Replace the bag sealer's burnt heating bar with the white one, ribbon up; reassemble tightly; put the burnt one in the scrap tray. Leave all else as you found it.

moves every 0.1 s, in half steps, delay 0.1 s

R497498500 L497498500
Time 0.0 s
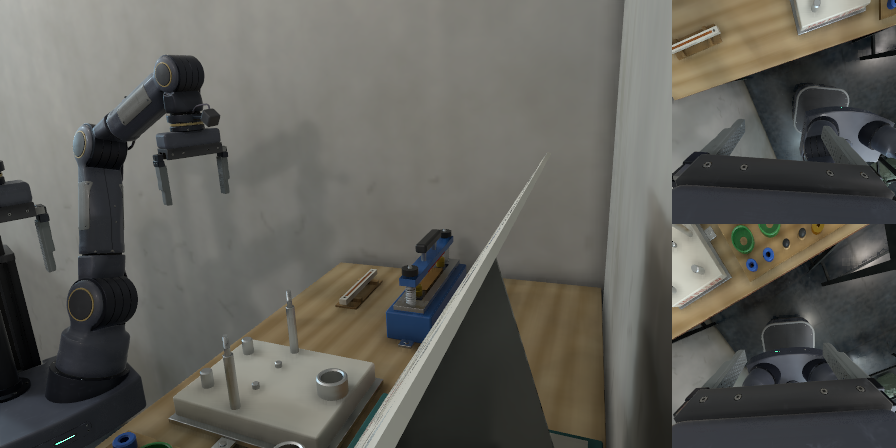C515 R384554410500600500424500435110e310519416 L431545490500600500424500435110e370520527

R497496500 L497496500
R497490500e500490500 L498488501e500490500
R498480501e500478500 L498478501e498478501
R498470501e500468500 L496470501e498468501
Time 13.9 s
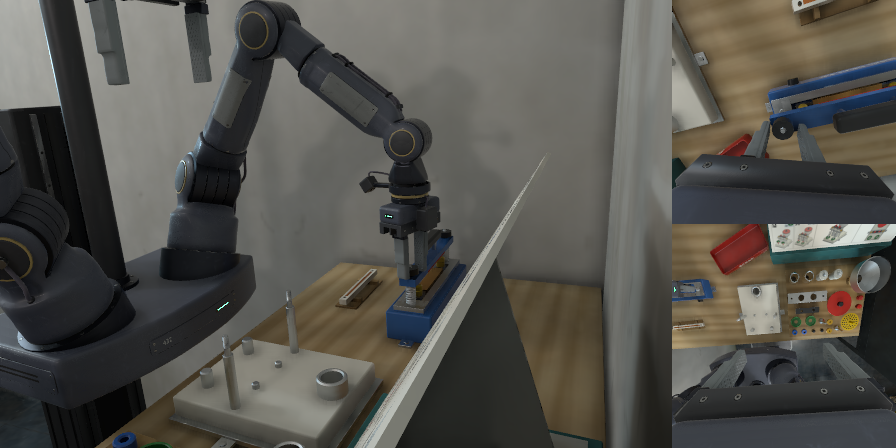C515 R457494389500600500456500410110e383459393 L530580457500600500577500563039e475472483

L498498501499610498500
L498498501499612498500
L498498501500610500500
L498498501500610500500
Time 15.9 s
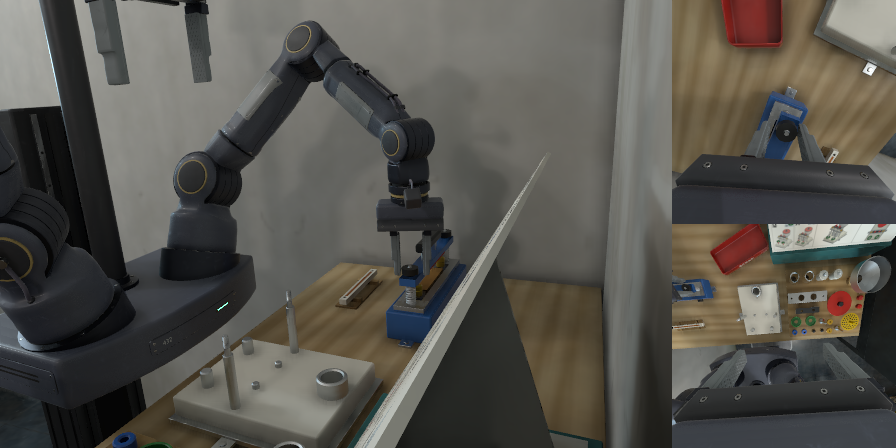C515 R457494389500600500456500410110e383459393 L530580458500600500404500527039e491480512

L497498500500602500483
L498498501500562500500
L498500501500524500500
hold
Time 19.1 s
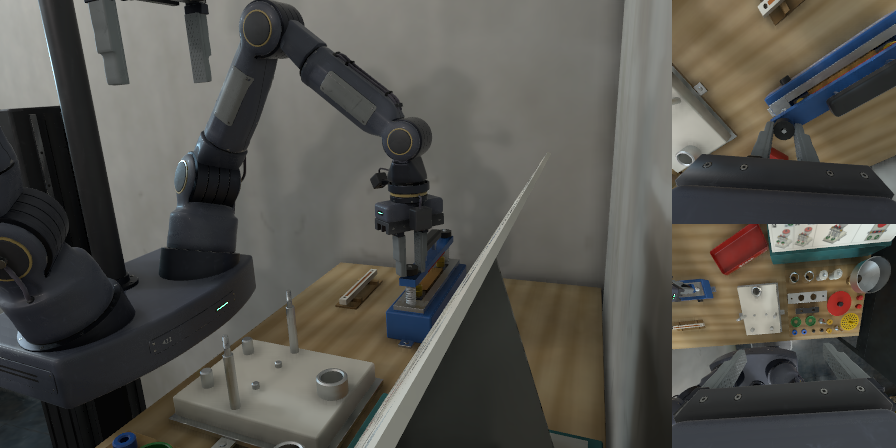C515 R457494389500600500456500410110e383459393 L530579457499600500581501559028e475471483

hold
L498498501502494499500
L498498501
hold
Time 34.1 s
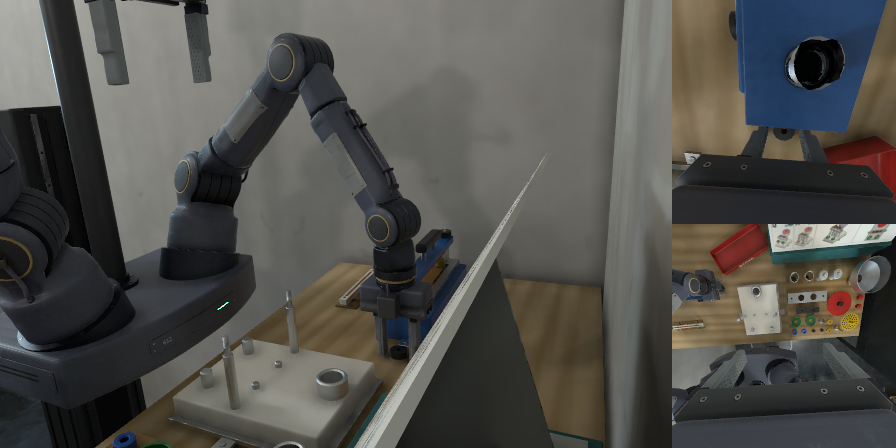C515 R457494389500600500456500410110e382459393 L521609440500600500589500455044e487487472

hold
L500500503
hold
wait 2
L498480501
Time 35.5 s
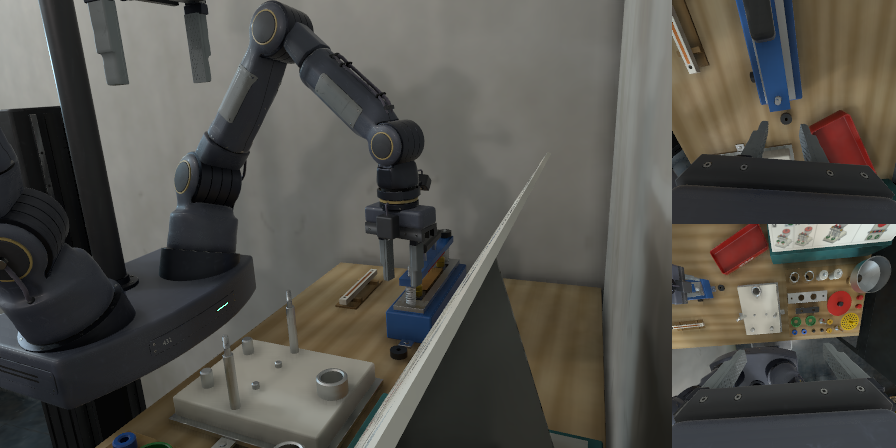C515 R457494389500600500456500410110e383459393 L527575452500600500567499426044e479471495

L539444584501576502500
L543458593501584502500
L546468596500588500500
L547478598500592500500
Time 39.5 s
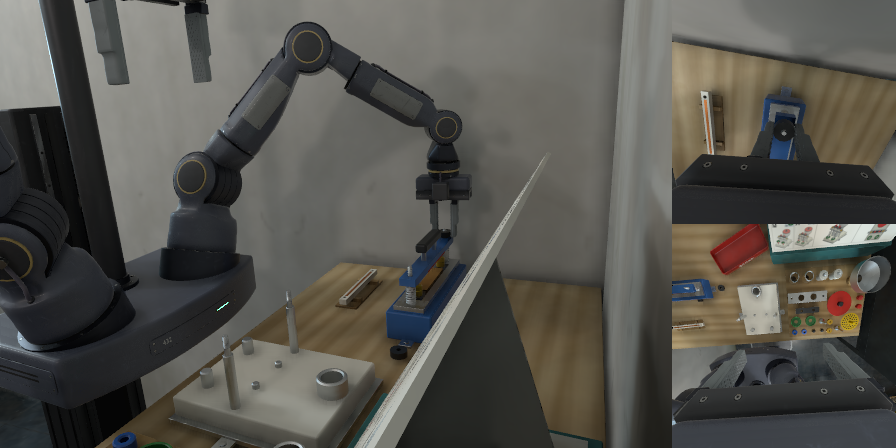C515 R457494389500600500456500410110e383459393 L556580511500600500596500472028e490478512

L498498501500388500500e503500475
L498498501500390500500
L498498501500390500500
L498498501501392502500
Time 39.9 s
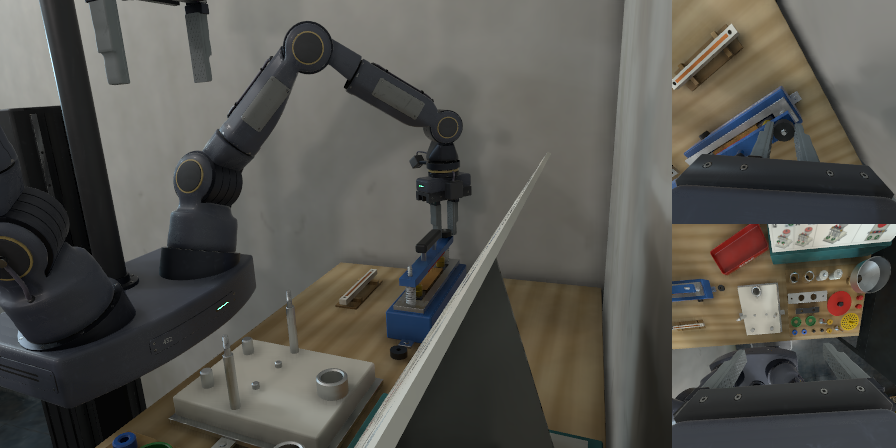C515 R457494389500600500456500410110e383459393 L556580511500600500580500560028e490478504

L498498501501390502500
L498498501500398500511
L498498501500436500500
L498498501500476500500
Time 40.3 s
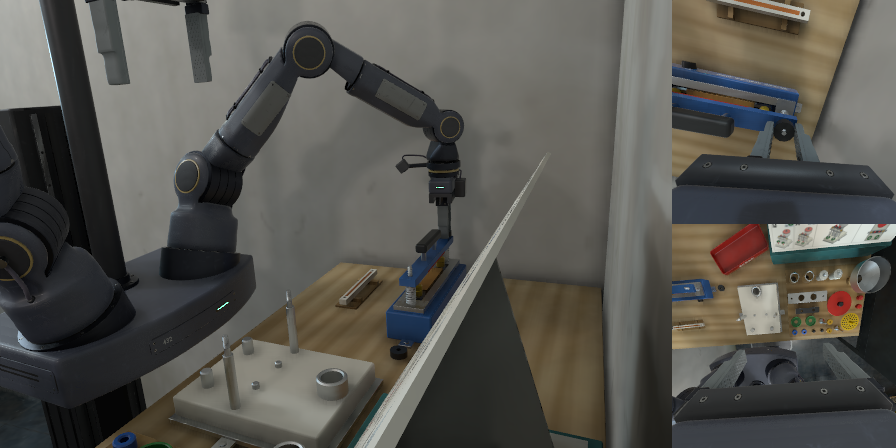C515 R457494389500600500456500410110e383459393 L556580511500600500528500596028e490479498

hold
hold
hold
L497498500500508500500
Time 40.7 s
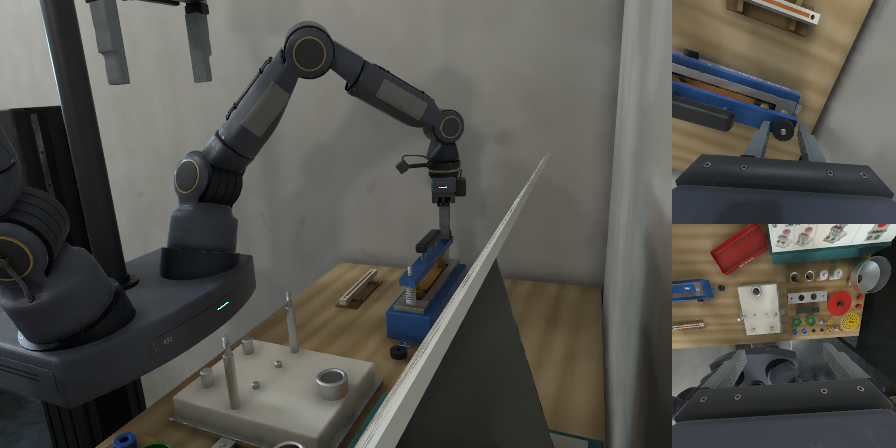C515 R457494389500600500456500410110e383459393 L556579511500600500523500597039e490480497

L497498500500546500500
L498498501500586500500
L498498501500606500500
L497498500500608500500
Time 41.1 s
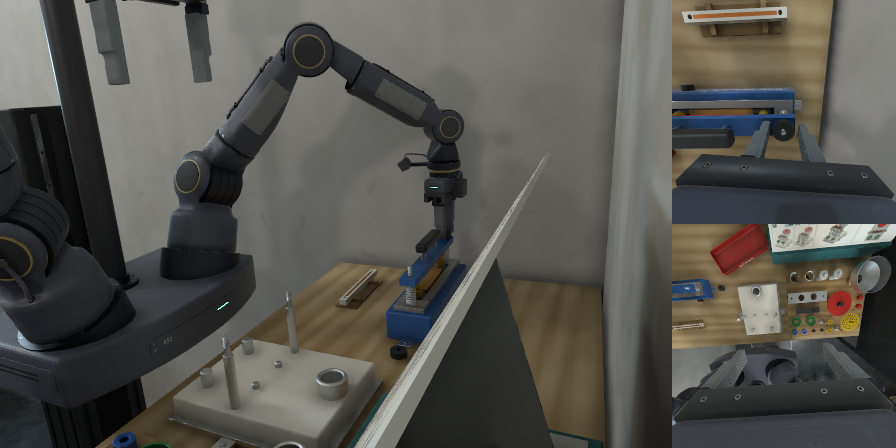C515 R457494389500600500456500410110e383459393 L556579511500600500562500579039e490479500

L497498500500608500500
L497498500500606500500
L497498500500606500500
L497500500500606500500
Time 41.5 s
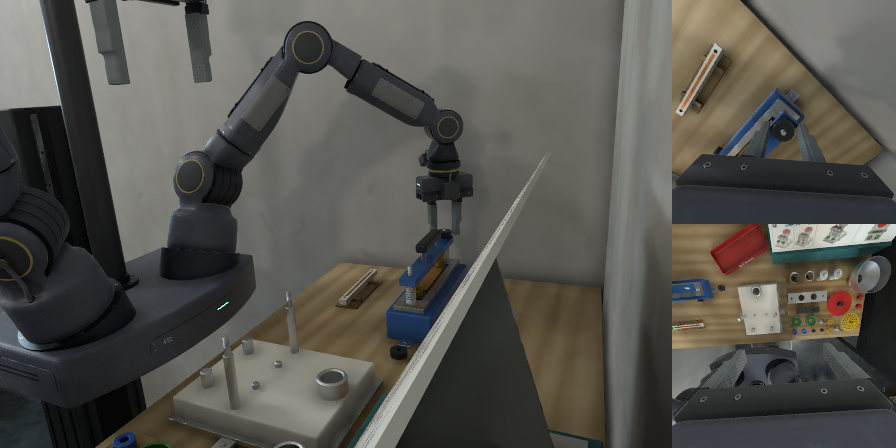C515 R457494389500600500456500410110e383459393 L556579511500600500600500509039e490478507

L498498501500610500500
L498498501498610501500
L497498500498606501500
L497498500500606500500
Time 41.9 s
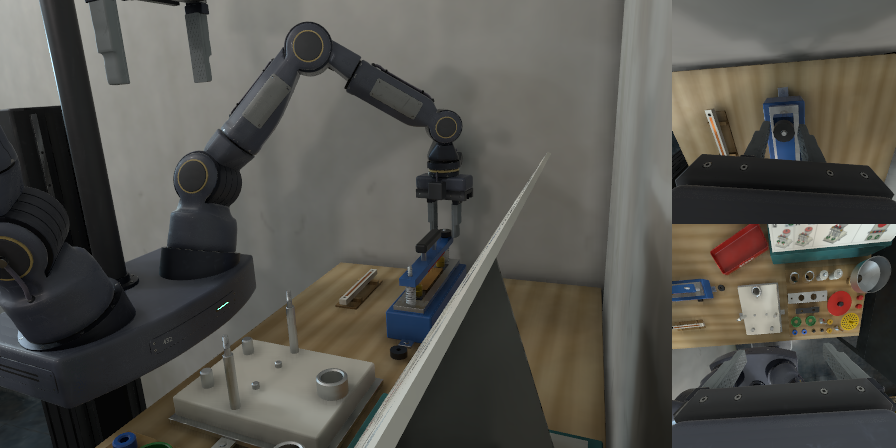C515 R457494389500600500456500410110e383459393 L556580511500600500575500434039e490478514

L497498500500608500500
L497498500500608500500
L497498500499606498500
L497500500500606500500
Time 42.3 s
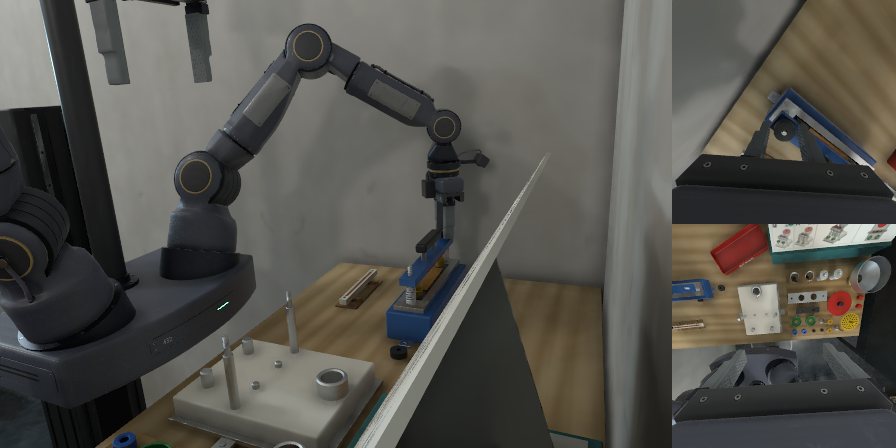C515 R457494389500600500456500410110e383459393 L556579511500600500503500400039e490479519

L497500500500608500500
L497498500500608500500
L498498501500606500500
L497498500500600500482
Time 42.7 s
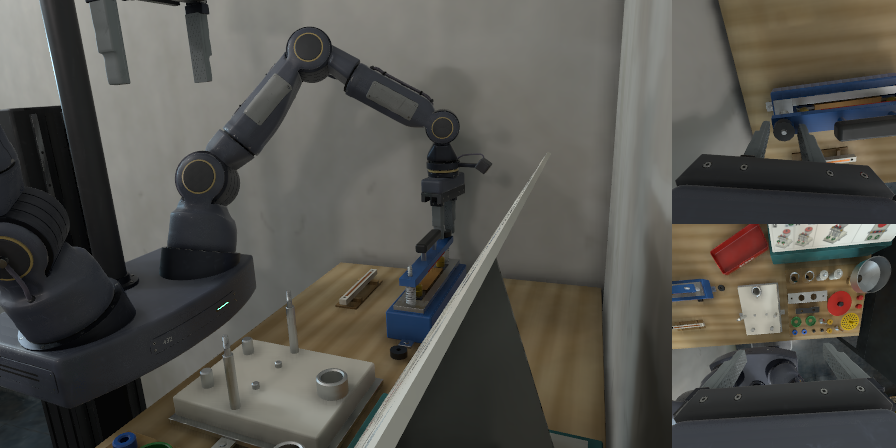C515 R457494389500600500456500410110e383459393 L556580511500600500430500428039e490480525

L497498500500566500500
hold
hold
hold
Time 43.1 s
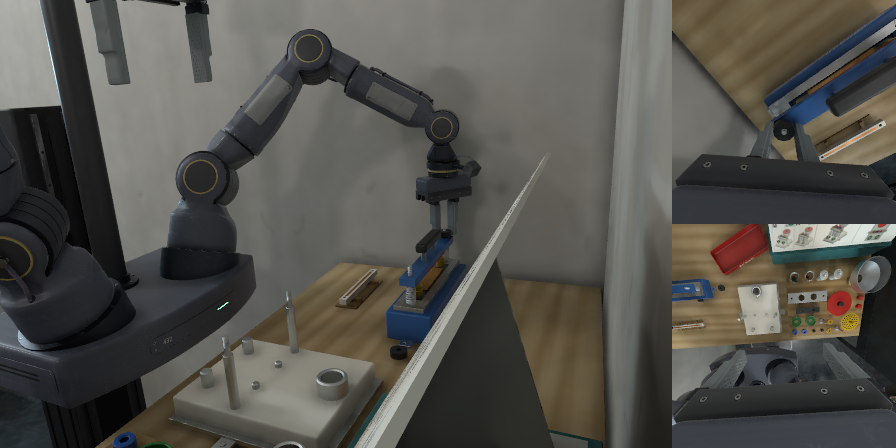C515 R457494389500600500456500410110e383459393 L556580511500600500408500460029e490481528

hold
L497498500500492500500
L497498500500454500490
L497498500500414500500
L497498500500396500500
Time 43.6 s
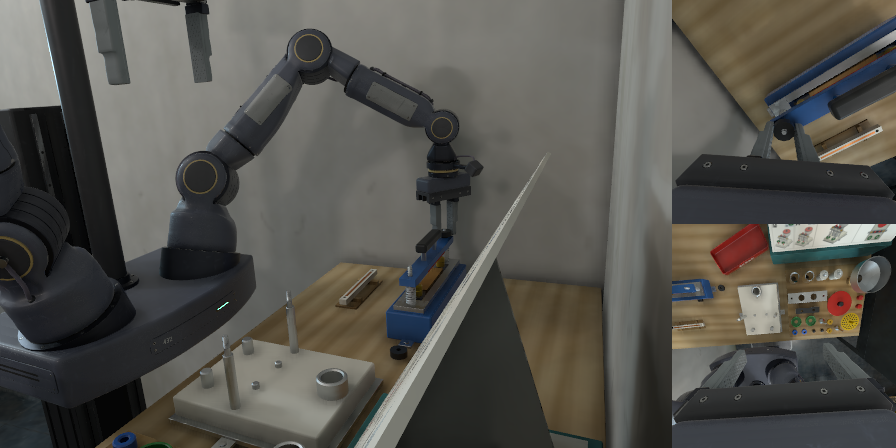C515 R457494389500600500456500410110e383459393 L556580511500600500415500448029e490481527

L497498500500394500500
L497498500500390500500e501498482
L498498501500392500500
L498498501500392500500
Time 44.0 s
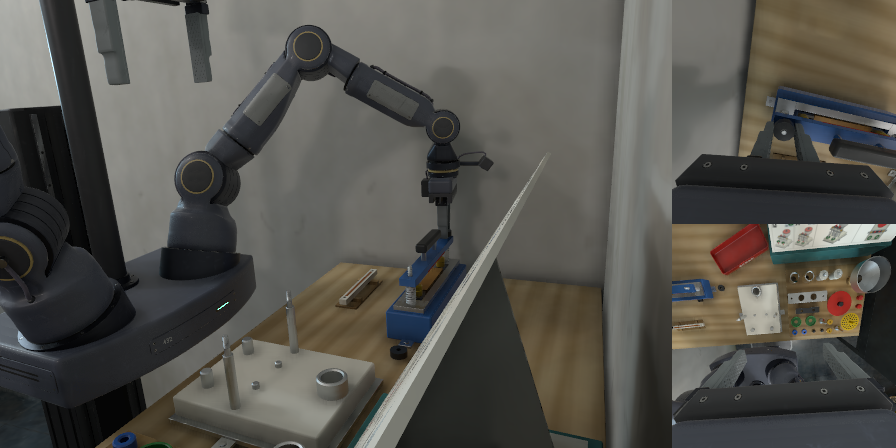C515 R457494389500600500456500410110e383459393 L556579511500600500478500402029e490480522

L498498501500390500500
L498498501500390500500
L498498501500390500500
L498498501500394500500
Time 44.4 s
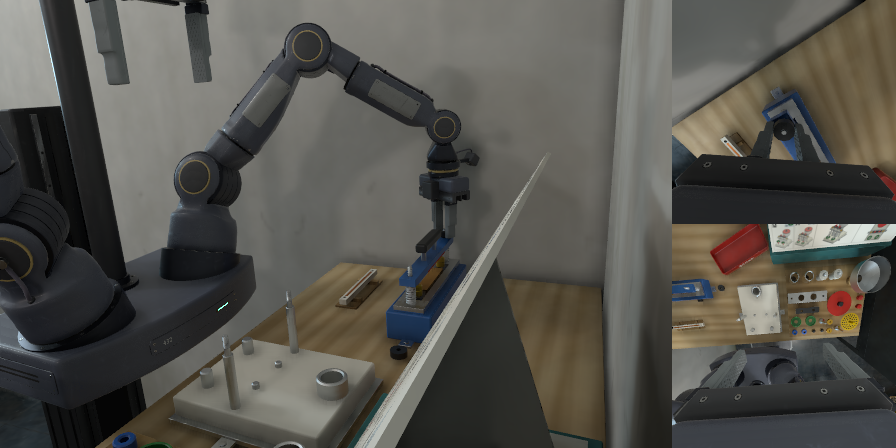C515 R457494389500600500456500410110e383459393 L556579510500600500564500423029e490478515

L498498501500394500500
L497498502500392500500
L497498502500390500500
L497498502500392500500
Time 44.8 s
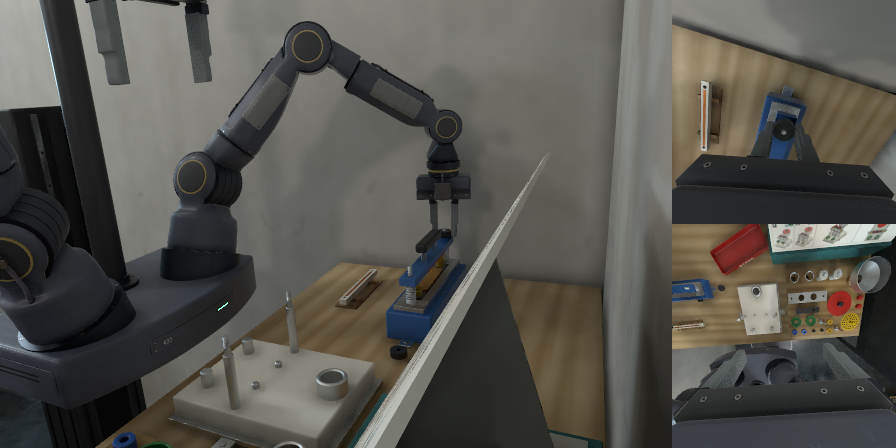C515 R457494389500600500456500410110e383459393 L556579510500600500599500483029e490478511

L497498502500390500500
L497498502501390502500
L495498504501390502500
L495498504501394502500
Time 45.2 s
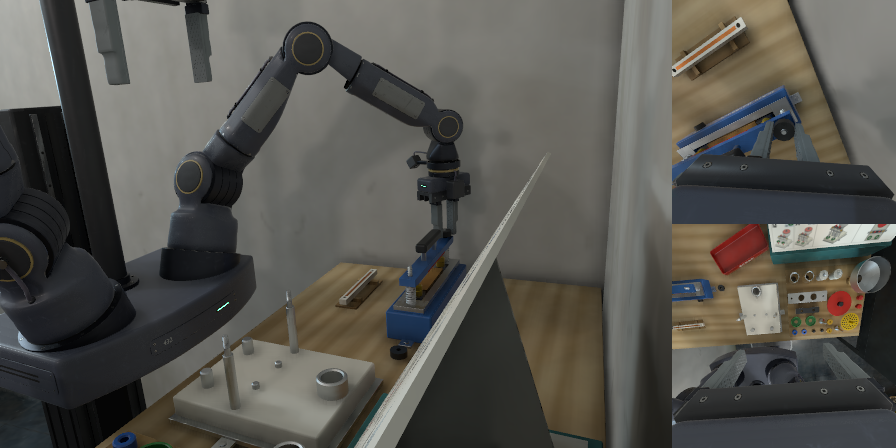C515 R457494389500600500456500410110e383459393 L556579510500600500579500561029e490478504

L494498502501402502510
L494498502501436502500
hold
hold
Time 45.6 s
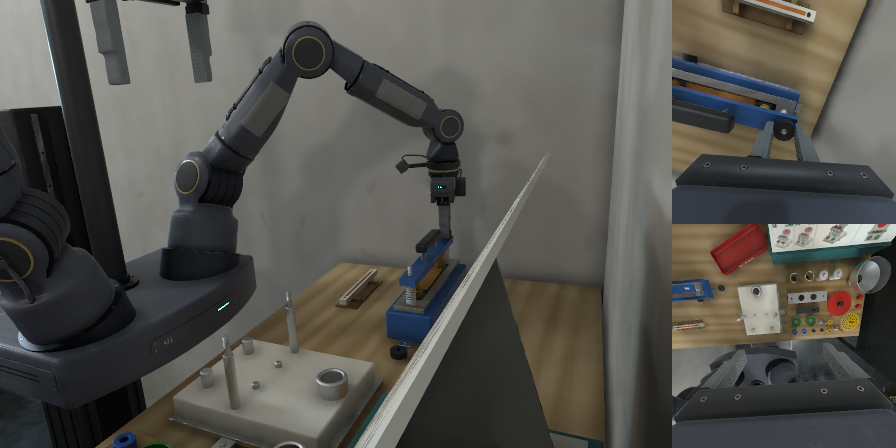C515 R457494389500600500456500410110e383459393 L556579511501600500525500597029e490479497

L496498501500500500500
hold
hold
hold
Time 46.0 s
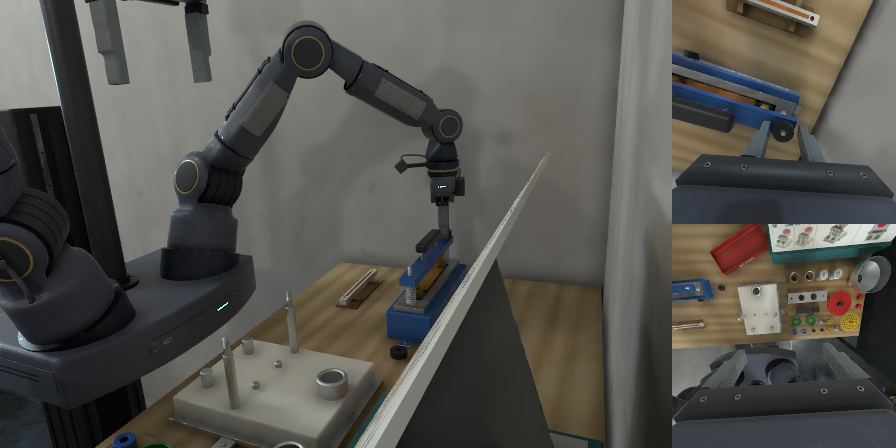C515 R457494389500600500456500410110e383459393 L556579511500600500523500597039e490479497

hold
hold
L498498501500546500500
L498498501500590500500
L498498501500608500500
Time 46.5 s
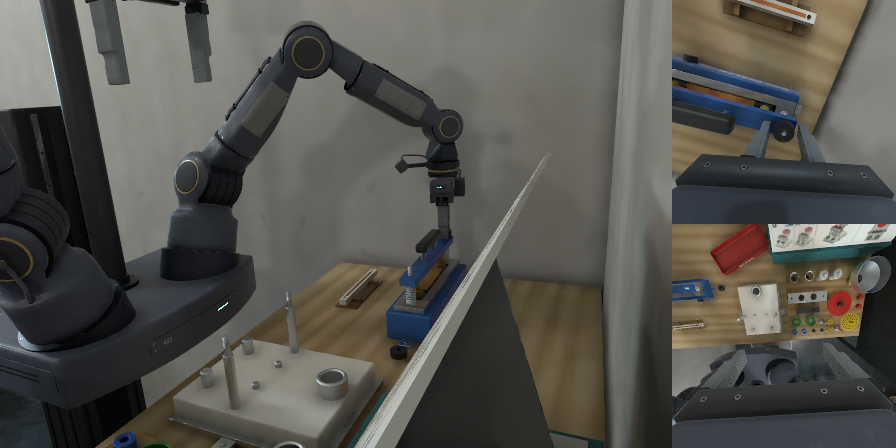C515 R457494389500600500456500410110e383459393 L556579511500600500536500593039e490479498

L497498500500610500500
L499498498500610500500
L497498500500608500500
L497498500500608500500
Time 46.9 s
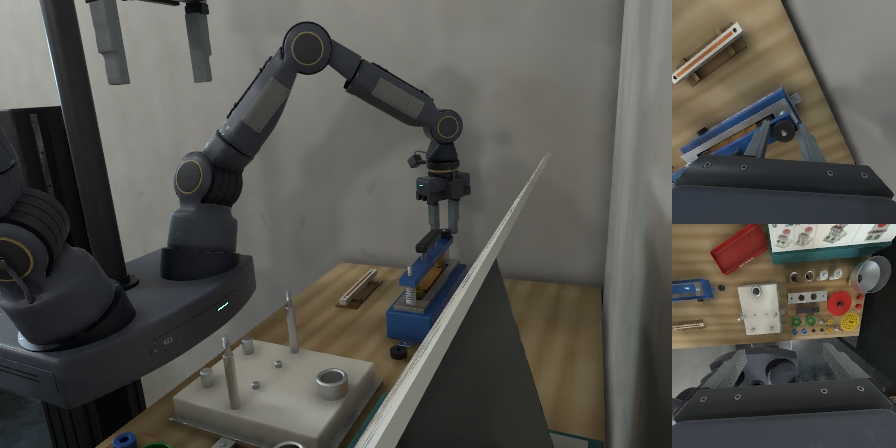C515 R457494389500600500456500410110e383459393 L556579511500600500592500539039e490478506

L497498500500606500500
L498498501500608500500
L498500501500610500500
L497500500500608500500
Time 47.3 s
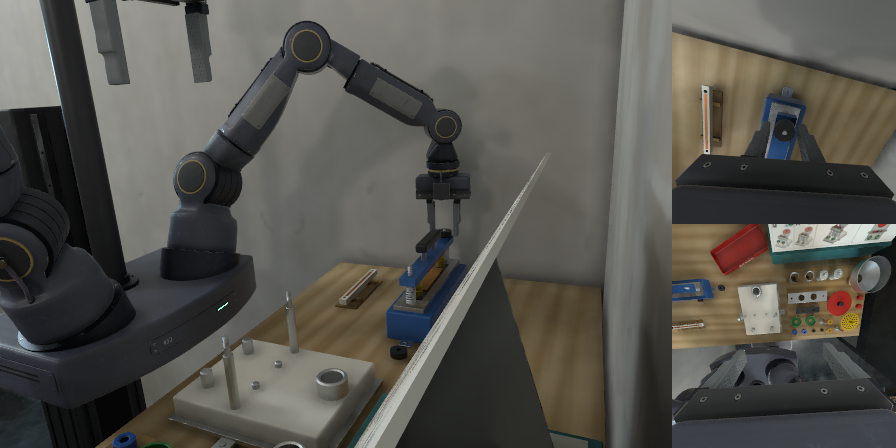C515 R457494389500600500456500410110e383459393 L556579511500600500591500459039e489478512

L497498500500606500500
L499498498500606500500
L499498498500610500500
L497498500500606500500
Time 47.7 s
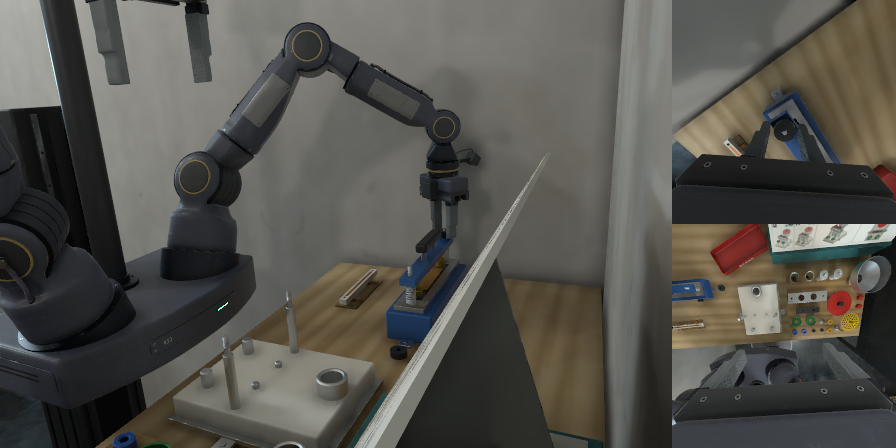C515 R457494389500600500456500410110e383459393 L556579511500600500523500403039e489479519

L498498501500608500500
L498498501500610500500
L497498500500608500500
L497498500500610500500e504510530
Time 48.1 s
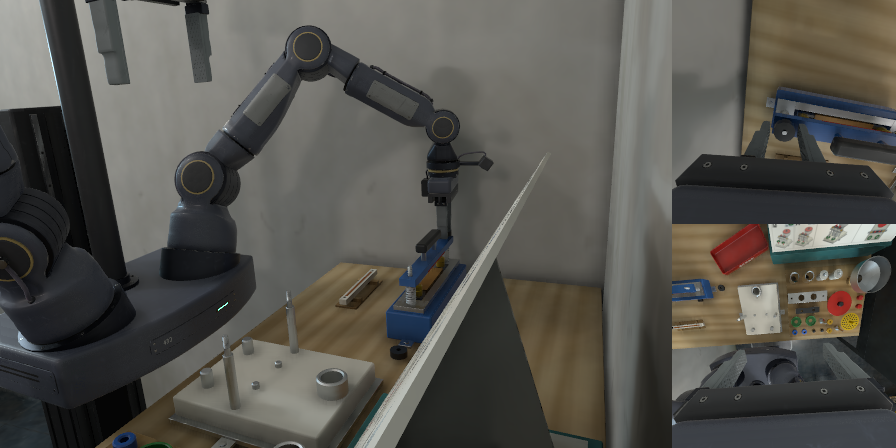C515 R457494389500600500456500410110e383459393 L556579511500600500455500411039e490480523

L497500500500602500483
L498500501500564500500
hold
hold
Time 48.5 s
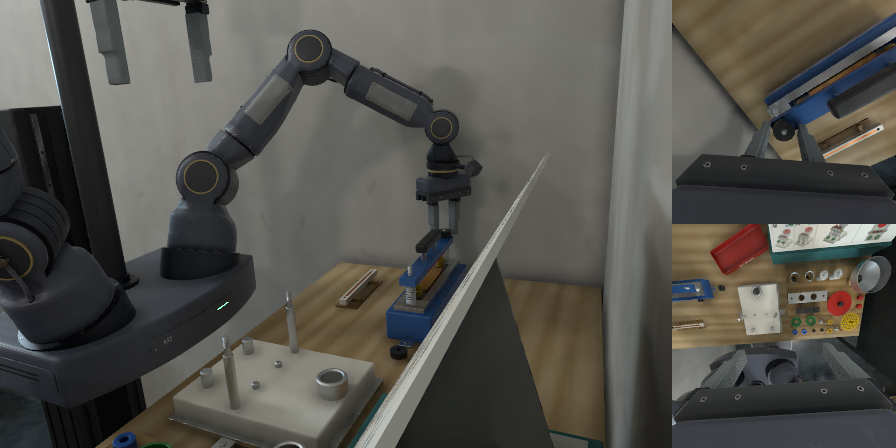C515 R457494389500600500456500410110e383459393 L556580511500600500408500460038e490482529

hold
hold
L497498500500492500500
L497498500500456500500
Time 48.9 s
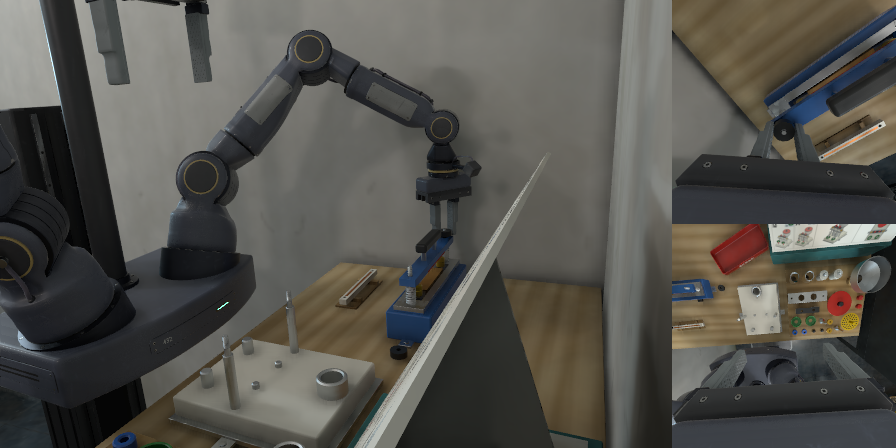C515 R457494389500600500456500410110e383459393 L556580511500600500408500460029e490482528

L497498500500414500490
L497498500500396500500
L499498498500390500500
L500498500500394500500
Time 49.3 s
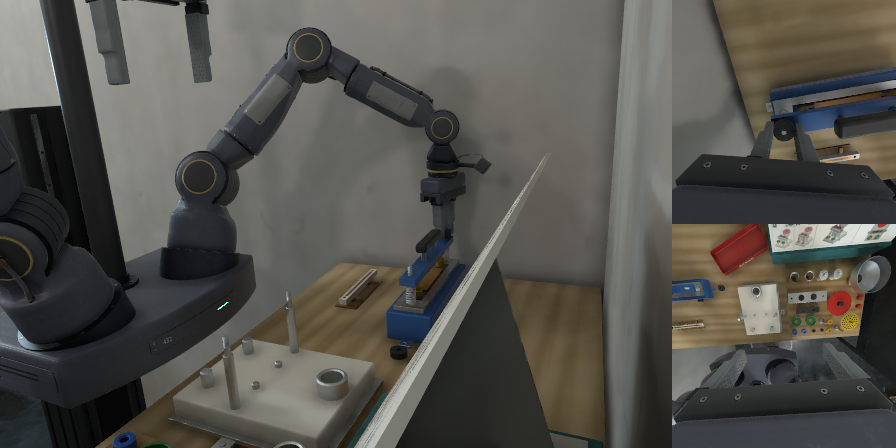C515 R457494389500600500456500410110e383459393 L556580511500600500450500413029e490480524

L498498501500394500500
L498498501500392500500
L498498501500390500500
L498498501500392500500
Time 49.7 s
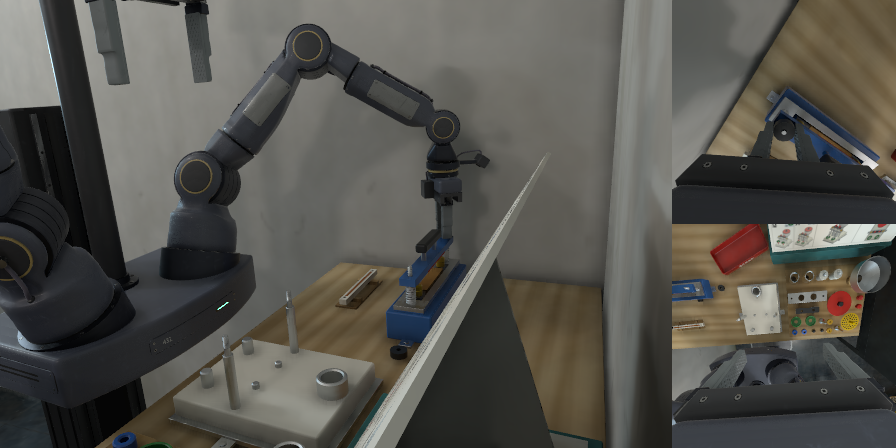C515 R457494389500600500456500410110e383459393 L555580511500600500518500402029e490479520

L498498501500392500500
L500498503500390500500
L500498503500390500500
L498498504500390500500
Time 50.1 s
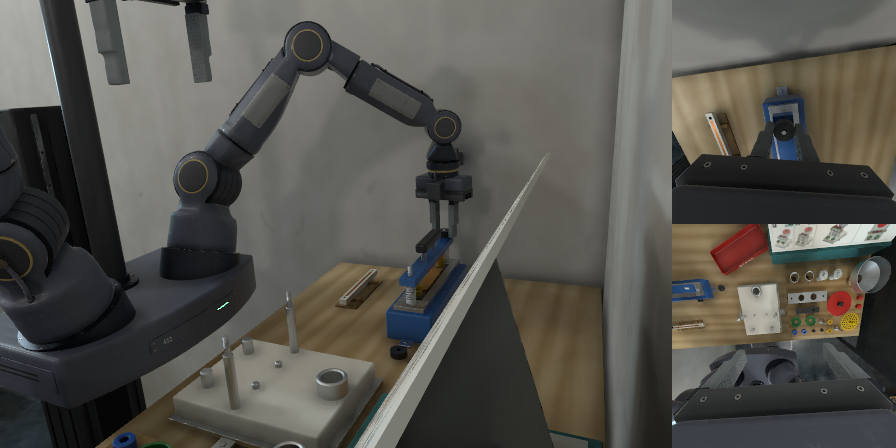C515 R457494389500600500456500410110e383459393 L556579510500600500589500454029e490478512

L498498504500392500500
L497498502500392500500
L497498502500390500500
L495498504501392502500
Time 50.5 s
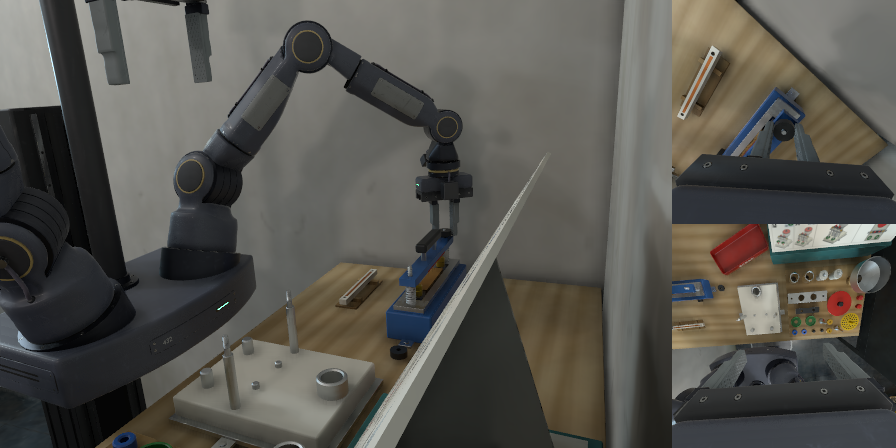C515 R457494389500600500456500410110e382459393 L556579510500600500597500524029e490478507

L495498504501394502500
L495498504501392502500
L495496504501400502510e503506475
L494496502500438500500
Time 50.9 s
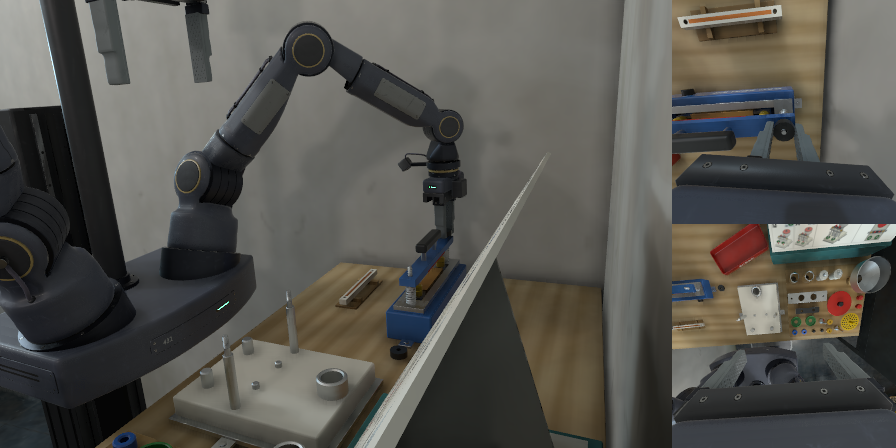C515 R457494389500600500456500410110e382459393 L556579511501600500550500587029e490479500

L494496502500478500500
L494498502500496503500
hold
L499500498
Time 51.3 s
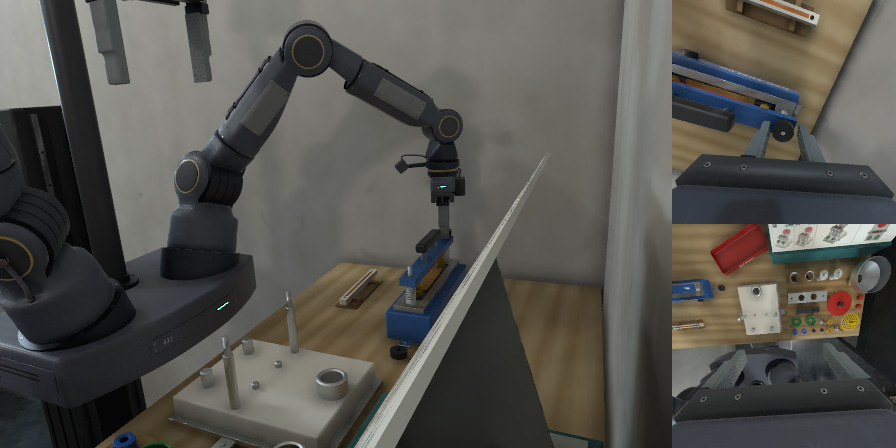C515 R457494389500600500456500410110e382459393 L556579511500600500523500597039e490479498

L499498498500508500500
L497498500500546500500
L497498500500586500500
L498498501500606500500
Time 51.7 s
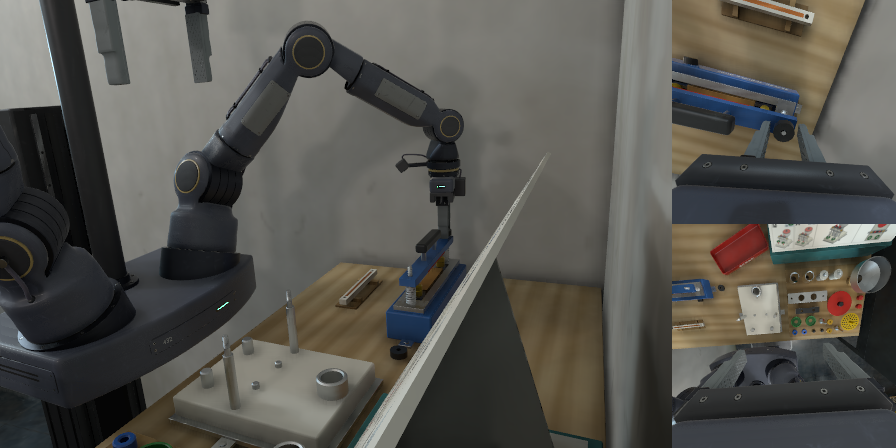C515 R457494389500600500456500410110e383459393 L556579511500600500537500593039e490479499

L498498501499608498500
L498500501499608498500
L497498500500606500500
L497498500500610500500
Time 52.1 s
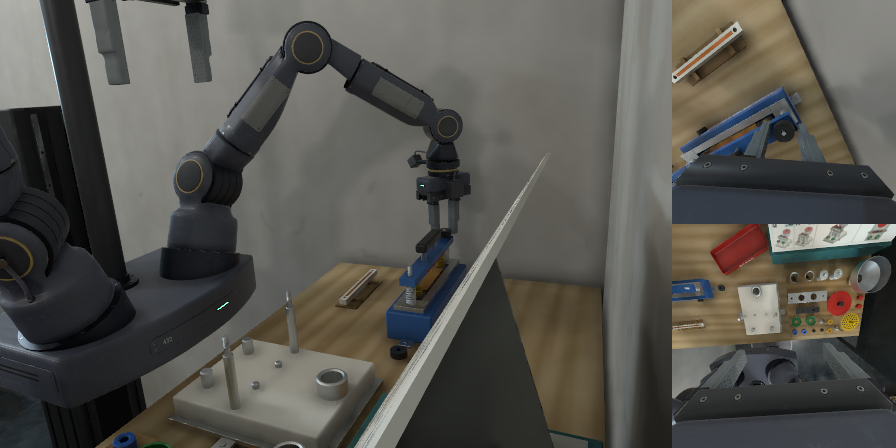C515 R457494389500600500456500410110e383459393 L556579511500600500592500539039e490478507

L497498500500606500500
L497498500500608500500
L497498500500610500500
L498498501500608500500
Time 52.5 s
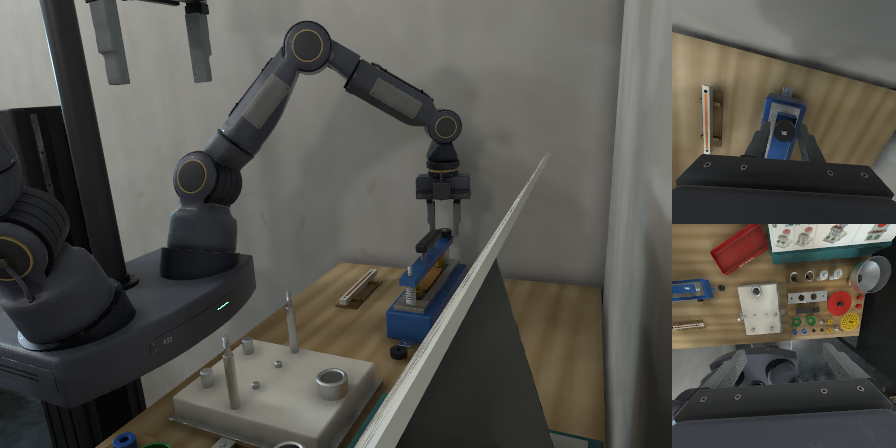C515 R457494389500600500456500410110e383459393 L556579511500600500587500451039e490478514

L498498501500608500500
L498498501500606500500
L497498500500610500500
L497498500500608500500
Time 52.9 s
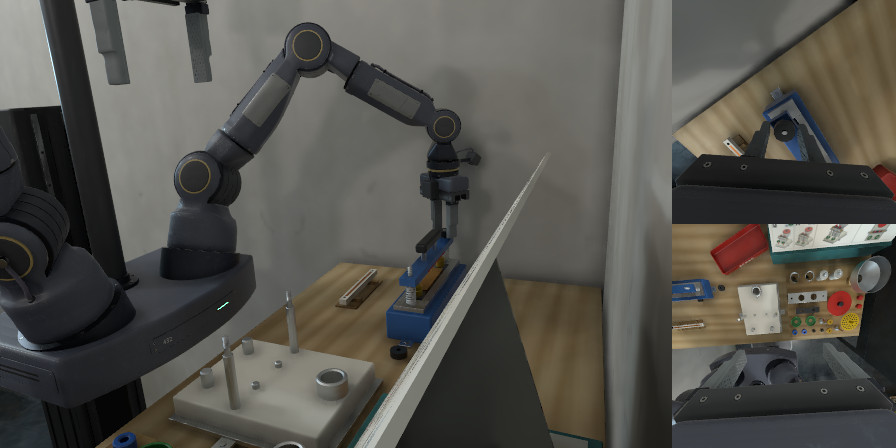C515 R457494389500600500456500410110e383459393 L556579511500600500533500406039e490479519

L497498500500606500500
L497498500500608500500
L498498501500608500500
L498500501500610500500
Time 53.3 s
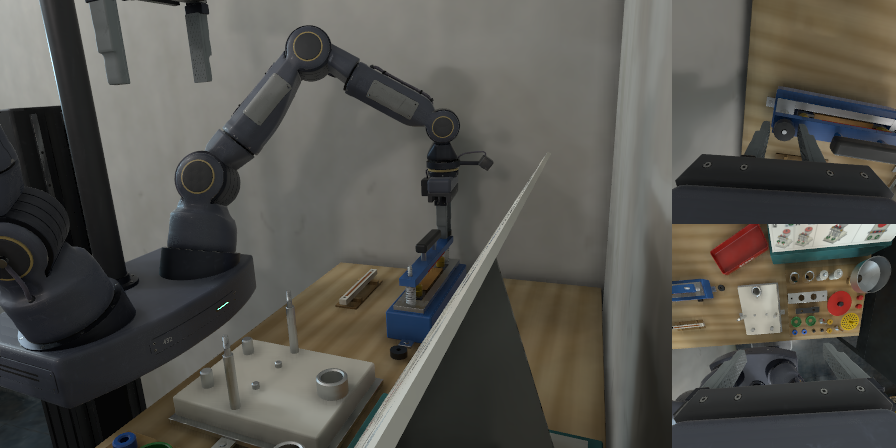C515 R457494389500600500456500410110e383459393 L556579511500600500446500416039e490480525

L497500500500602500483
L497498500500562500500
hold
L499498498500502500500
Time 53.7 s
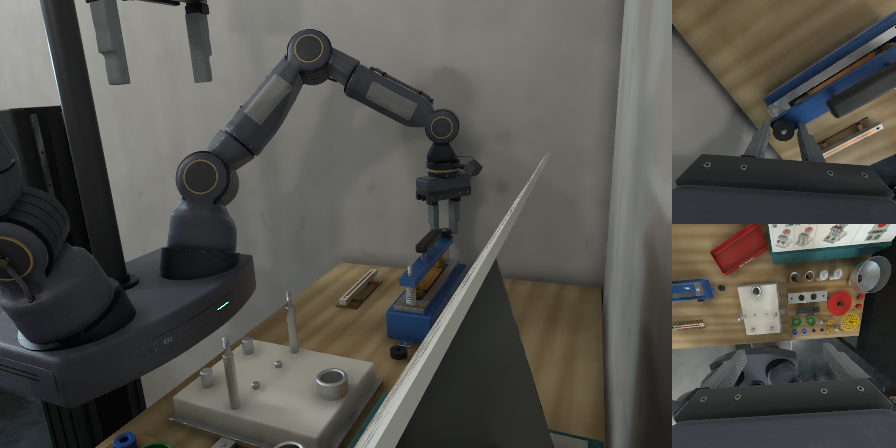C515 R457494389500600500456500410110e383459393 L556579511500600500408500460037e490481528

hold
hold
hold
hold
L497498500500456500490
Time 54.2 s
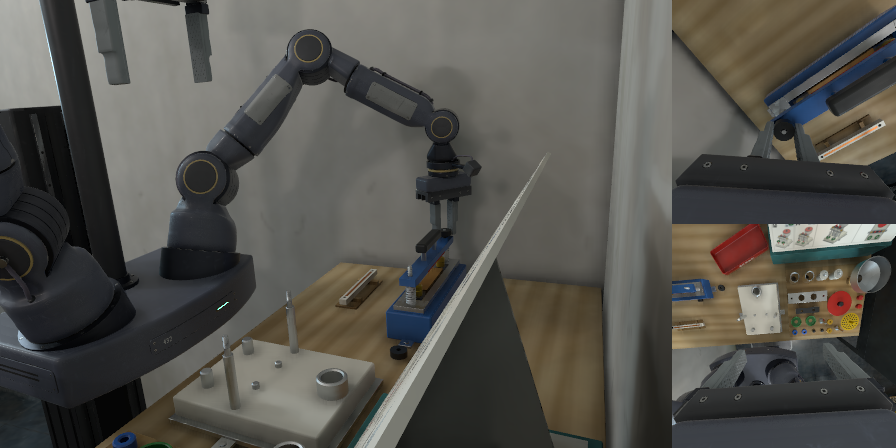C515 R457494389500600500456500410110e383459393 L556579511500600500408500460028e490481528

L497498500500410500500
L497498500500392500500
L499498498500392500500
L499498498500392500500
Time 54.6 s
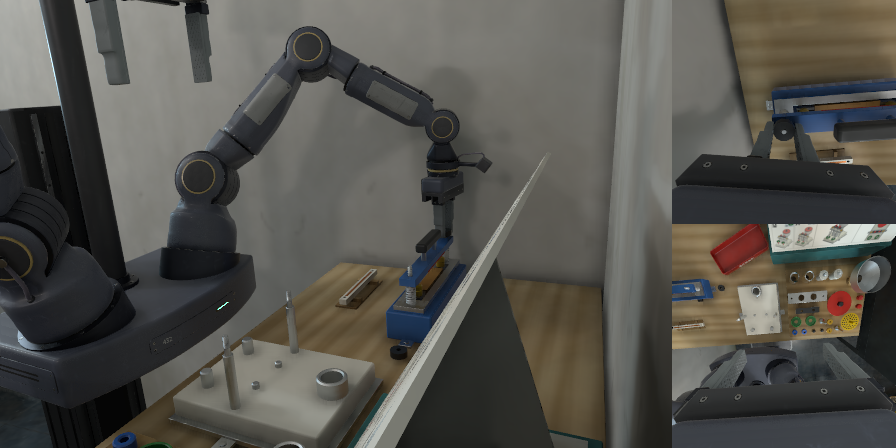C515 R457494389500600500456500410110e383459393 L556579511500600500449500414028e490480525

L500498500500392500500
L500498500500390500500
L498498501500392500500
L498498501500392500500
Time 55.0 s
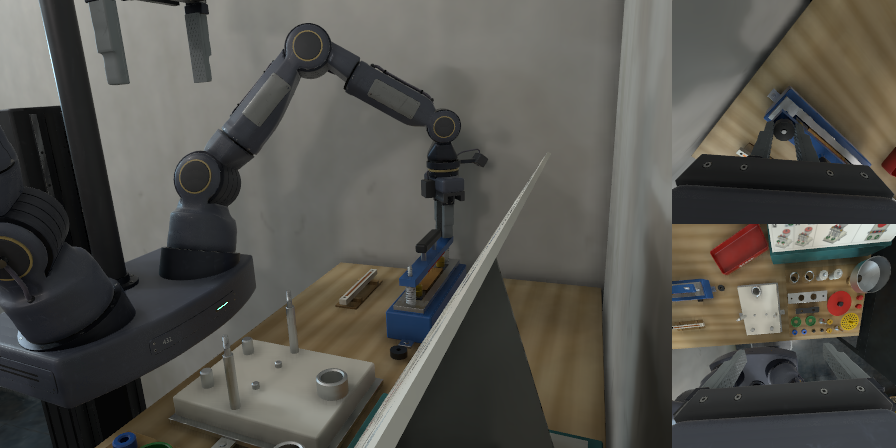C515 R457494389500600500456500410110e383459393 L555579511499600500528500404028e490479519

L500498503500392500500e499498480
L500498503502392499500
L500498503502390499500
L498498504500392500500
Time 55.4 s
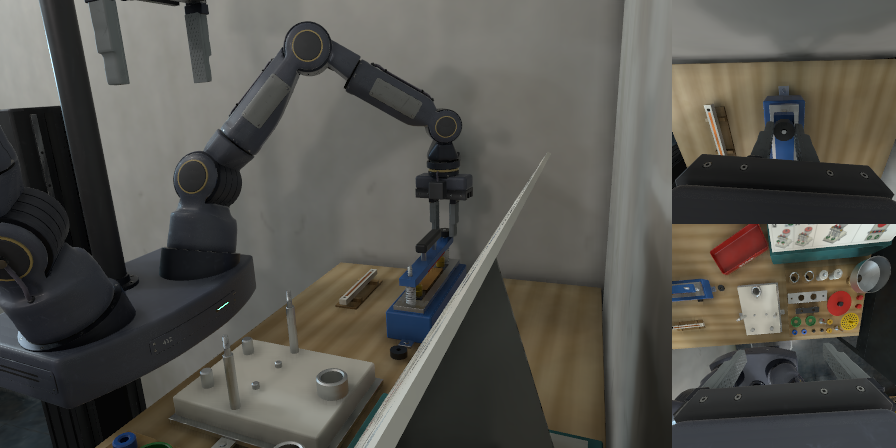C515 R457494389500600500456500410110e383459393 L556579510500600500589500454028e490478514

L498498504500392500500
L498498504502392499500
L497498502502392499500
L495498504500392500500
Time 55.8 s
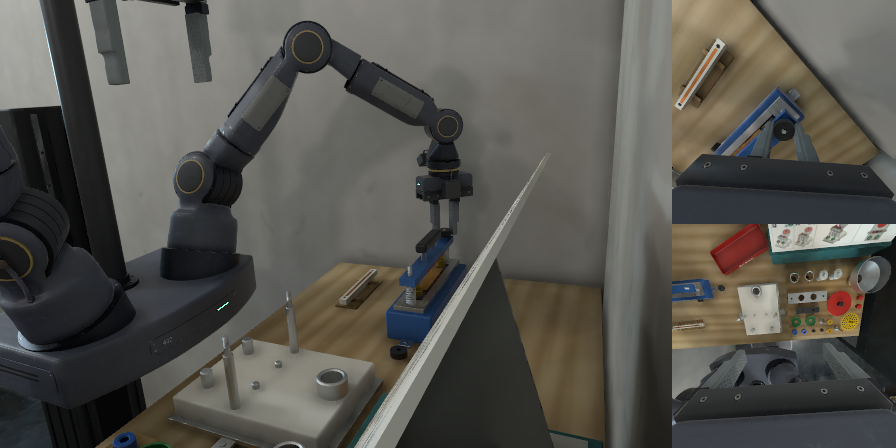C515 R457494389500600500456500410110e383459393 L556579510500600499594500533028e490478508

L495498504501392502500
L495498504501390502500
L495498504501398502511
L494498502501438502500
